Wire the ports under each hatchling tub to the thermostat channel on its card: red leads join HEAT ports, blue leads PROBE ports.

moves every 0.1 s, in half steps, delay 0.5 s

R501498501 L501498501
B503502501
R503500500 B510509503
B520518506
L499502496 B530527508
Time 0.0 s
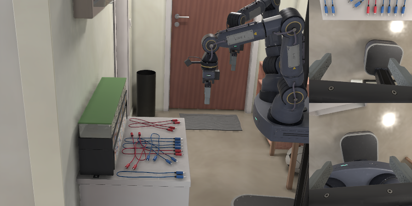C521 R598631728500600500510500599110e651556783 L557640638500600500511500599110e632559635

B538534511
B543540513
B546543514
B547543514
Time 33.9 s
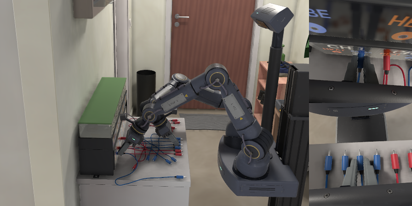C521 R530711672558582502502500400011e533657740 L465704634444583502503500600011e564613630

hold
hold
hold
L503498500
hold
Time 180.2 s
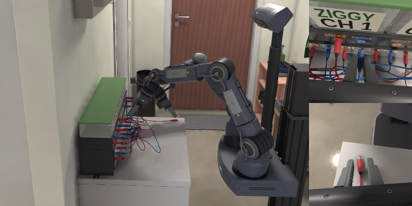C521 R530704744557582511520500402025e563639777 L473679683443582501502500600011e572611644

L492498497
L490498499
L492498500
L492498500
L492498500
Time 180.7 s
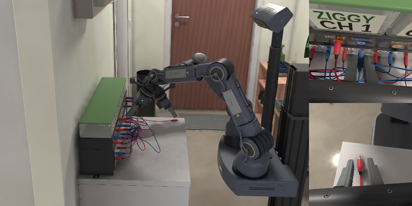C521 R530704744557582511520500402025e563639777 L472679683443582501502501600011e571612644

L490498499
L490498499
L490498499
L487498499
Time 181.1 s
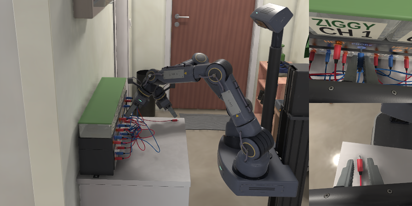C521 R530704744557582511520500402025e563639777 L469679683443582501502501600011e569613645

L487496499
L490496499
hold
L490496499501500504500
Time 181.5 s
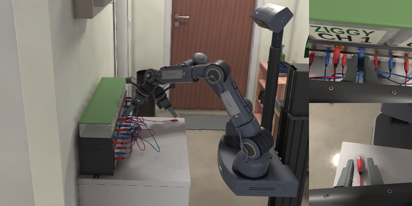C521 R530704744557582511520500402025e563639777 L467679683444583501502501600011e567614645

hold
hold
R500512500 L496498499
R499524501 L501498499
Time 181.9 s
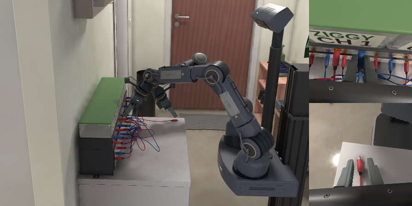C521 R530704744557582511520500402025e563639777 L466679683445583501502501600011e566615645

R499530501500502500500 L503498497
R501528501
R503520500
R501512499
hold
R501502499
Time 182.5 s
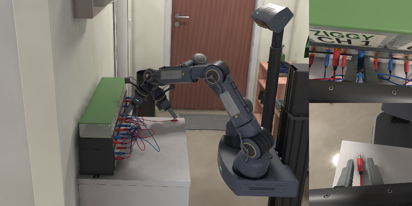C521 R530707744557582511520500402025e562640777 L466679683444583501502500600011e567614645

R501502499500500503475
hold
R501502499500500500500
hold
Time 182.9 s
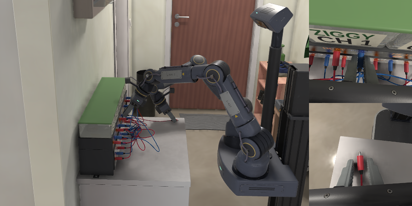C521 R530712745557582511519500402025e561642778 L466679683443582501502500600011e567614645

hold
hold
hold
hold
